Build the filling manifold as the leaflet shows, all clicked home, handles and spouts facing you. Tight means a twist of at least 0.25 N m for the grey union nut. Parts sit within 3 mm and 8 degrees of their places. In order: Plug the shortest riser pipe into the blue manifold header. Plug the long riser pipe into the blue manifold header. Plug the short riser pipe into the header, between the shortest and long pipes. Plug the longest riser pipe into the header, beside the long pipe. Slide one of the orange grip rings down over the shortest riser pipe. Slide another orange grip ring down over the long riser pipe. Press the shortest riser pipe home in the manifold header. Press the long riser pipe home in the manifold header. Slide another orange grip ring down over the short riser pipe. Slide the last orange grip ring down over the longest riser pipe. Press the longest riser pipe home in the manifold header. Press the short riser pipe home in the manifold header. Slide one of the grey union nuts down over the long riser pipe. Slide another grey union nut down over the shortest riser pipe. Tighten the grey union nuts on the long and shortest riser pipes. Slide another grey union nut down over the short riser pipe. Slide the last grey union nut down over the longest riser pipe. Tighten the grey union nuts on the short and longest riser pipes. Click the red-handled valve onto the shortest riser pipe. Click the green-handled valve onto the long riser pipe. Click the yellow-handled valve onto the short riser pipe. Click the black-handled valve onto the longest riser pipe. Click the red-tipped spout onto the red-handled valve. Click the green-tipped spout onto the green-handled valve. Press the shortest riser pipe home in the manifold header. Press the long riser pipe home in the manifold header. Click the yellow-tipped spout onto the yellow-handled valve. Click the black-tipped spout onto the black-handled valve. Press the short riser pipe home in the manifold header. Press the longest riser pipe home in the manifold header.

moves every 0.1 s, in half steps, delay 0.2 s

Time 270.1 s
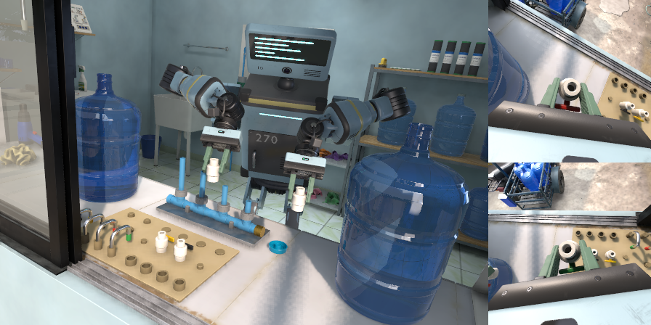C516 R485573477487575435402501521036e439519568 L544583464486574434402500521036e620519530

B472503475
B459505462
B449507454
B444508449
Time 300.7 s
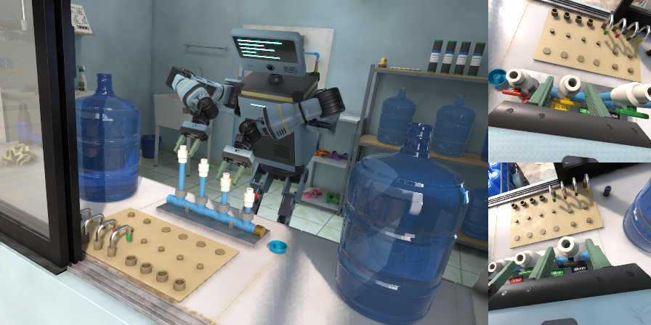C516 R449587567468575442413500549059e424524659 L492601542467575442414501551059e580525569

R460452567e463476577 L559472466
R442452567e459484591 L564476441500500500500
R434452569e461490596 L568476430e584510498
R434450569e468494599 L570476426501498502500e585524495
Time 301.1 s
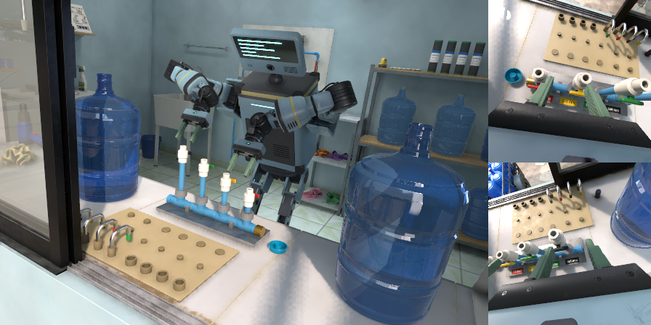C516 R446576580468575442413500549059e418518672 L503594541467575442414501550059e591519569

R434450569e472502599 L572476425e575516502
R434450569e478508599 L568476427e562504507
R434452569 L566478431498500501500e555502510
R436454568e484534587 L560480438e548514507
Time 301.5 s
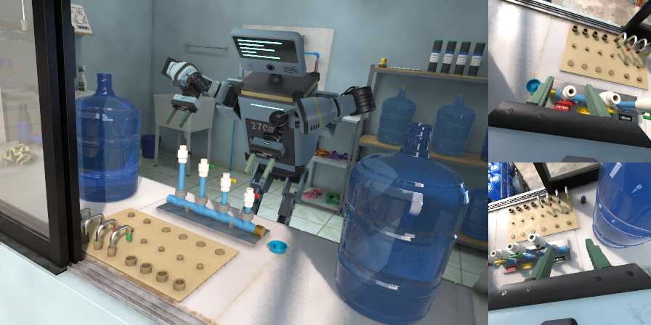C516 R431565596468575442413501549059e411516694 L518588524467575442413500550059e609522569

R435450567e485548581 L545484452e539520502
R433452568e492544576 L529492469500498500500e521516501
R435454567e497540564 L512496485
R441458561 L503498496
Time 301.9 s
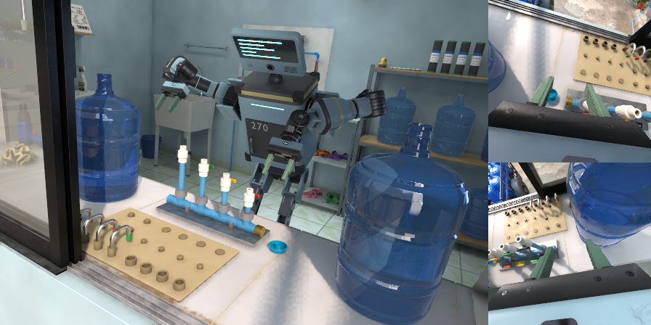C516 R417554611468575442413501549059e407523714 L531583511467574442413500550059e620524571

R456470545
R473478527
R488490513
hold
